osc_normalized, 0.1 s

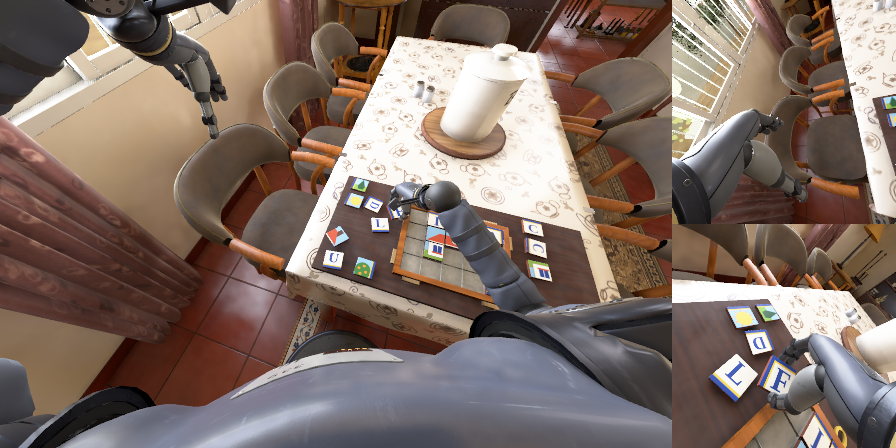R 503 -284 71, 4 1 -100, 100 3 4, 51, tips 15 13 124, 23 79 125, 6 79 125, -10 43 56, -22 42 51. L 539 131 420, 0 0 -100, -100 0 0, 96, tips 15 12 123, 21 -106 124, 4 -106 125, -13 -107 122, -28 -104 102. Base. Camera 118 -13 653, 53 -10 -84, -18 -98 0

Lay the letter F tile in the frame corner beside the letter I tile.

[-0.012, -0.074, -0.008, -0.004, 0.002, -0.105, 0.24, 0.000, 0.000, 0.000, 0.000, 0.000, 0.000, 0.000, 0.000, 0.000, 0.000, 0.000, 0.000, 0.000, 0.000, 0.000, 0.000, 0.000, 0.000, 0.000, 0.000, 0.000, -1.00, 0.000, 0.000, 0.000, 0.000, 0.000, 0.000, 0.000, 0.000, 0.000, 0.000, 0.000, 0.000, 0.000, 0.000, 0.000, 0.000, 0.000, 0.000]
